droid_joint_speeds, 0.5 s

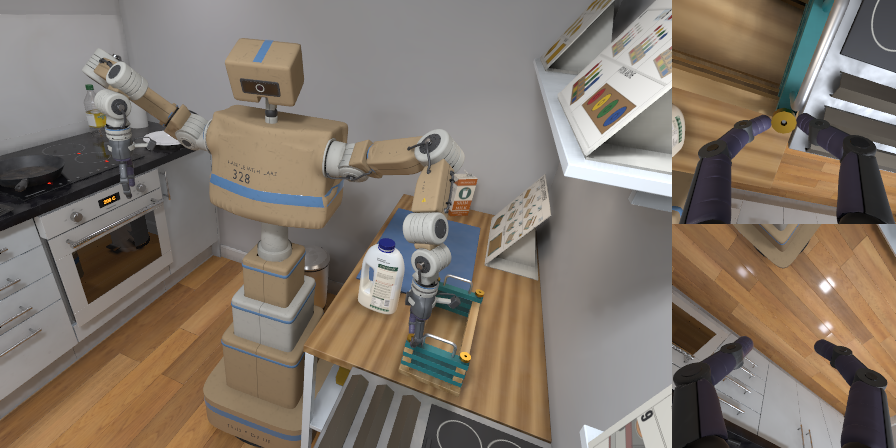R joints 151 45 -117 124 -84 42 123, 294 -311 332, 1 0 -100, 80 61 0, 62, tips 0 -40 146, 0 39 147. L joints -40 126 3 92 -46 25 -48, 339 551 128, 0 0 -100, 97 25 0, 25, tips 0 21 145, 0 -21 146. Torso joints 536. Base. Camera 1076 544 837, -83 -24 -50, -32 94 7

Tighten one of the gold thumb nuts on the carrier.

[0.00, 0.00, 0.00, 0.00, 0.00, 0.00, 0.00, 0.51, 0.000, 0.000, 0.000, 0.000, 0.000, 0.000, -0.01, -0.09, 0.13, -0.02, -0.14, -0.04, 0.76, 0.79, 0.000, 0.002, 0.000, 0.000, -0.002, 0.000, 0.000, 0.000, 0.000, 0.000]
